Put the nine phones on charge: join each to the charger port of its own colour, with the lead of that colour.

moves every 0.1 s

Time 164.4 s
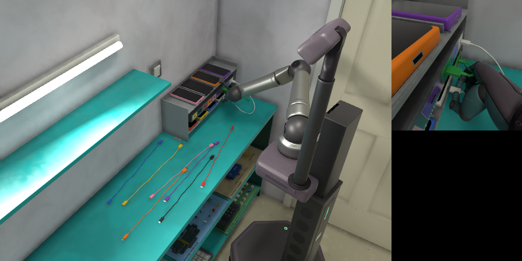C540 R547825710457584534557496582002t518534606i518558608m506545563r490543556l478542551e625736645

R495499500500501500500
R496499500500501500500t501507497i502492496
Rt501509496i502491495
Rt501510495i502489494
Rt502511495i502488494
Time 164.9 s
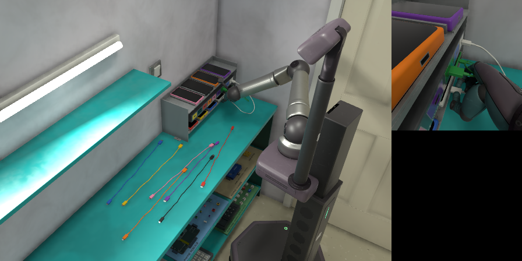C540 R546825711457584534558496582002t517535605i519558608m506545563r490543556l478542551e624737646

Rt502513494i502487493
Rt502513493i500486492
Rt502513493i499486492
hold
hold
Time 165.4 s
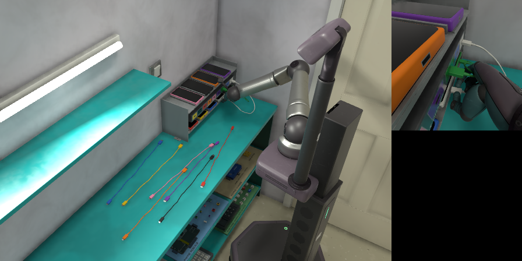C540 R546825711457584534558496582001t516535606i519558609m506545563r490543556l478542551e624737646

hold
hold
R499499499499500501500
R497499500498501501500t504521487i504479485r500500501
R496499500t505528481i506474478
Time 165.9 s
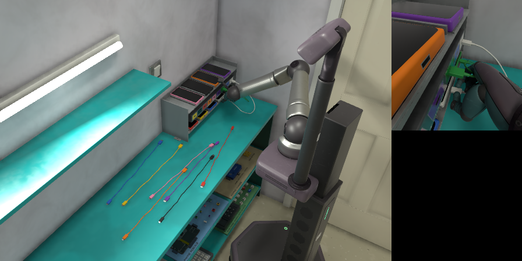C540 R546825711457584534558498581001t515535606i519558609m506545563r490543556l478542551e624737646

R494499500498501500500t506528480i506473477
R492500500499501500500r500500499
R492500500
R494499500t506521486i505478483m500500503r500499501l500499501
R496499499501500500500t504507496i501492494m500499506r500498506l501499503
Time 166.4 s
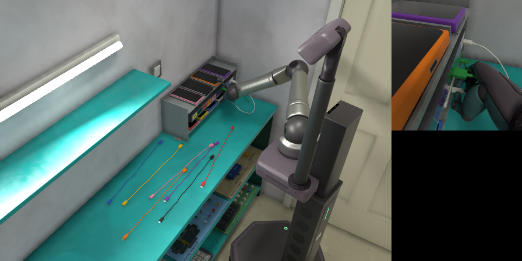C540 R545825711457584533560498580001t514536606i518558609m506545565r490542557l478541552e623737646

Rt503496501i499504498m500498508r500498508l501498507
Rt503494502i499506499m500499507r500499504l500499504
Rt502493503i499506500m500500505r500500502
Rt501496500r500500502l500500502
Rt500500499i500501500
R502500498500499499500i500499500m500500501r500500502
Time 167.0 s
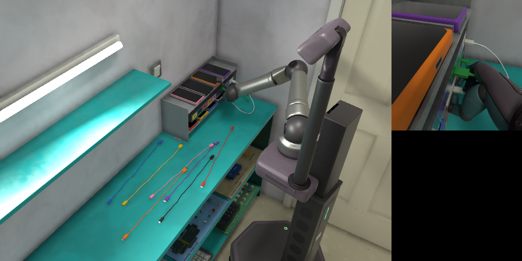C540 R544825711457584534559498581010t518529607i517565608m506543574r490541565l478540558e622737646

R512503493499498500500l500500501
R522505488498496501500t500505500i501495500r500499501e524497495
R522505488t500504500e525498495
Ri500495500
Rt500502500i500496500
